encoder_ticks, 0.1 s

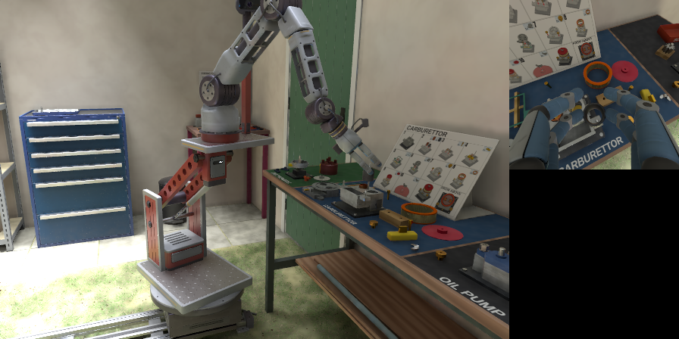R joints -7 42 117 -63 -32 117, 819 191 178, 47 53 -70, 75 -67 0, 29, tips 18 -23 147, 18 22 146, -18 24 147, -18 -24 147. Torso joints 520. Base. Camera 1515 -885 473, -75 62 -25, 63 77 1
1971,2523,3380,1332,1681,3381,29,18,-23,147,18,22,146,-18,24,147,-18,-24,147,520,0,0,2048

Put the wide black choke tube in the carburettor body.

1897,2496,3406,1596,1739,3291,29,18,-23,147,18,23,147,-18,15,145,-18,-14,144,520,0,0,2048
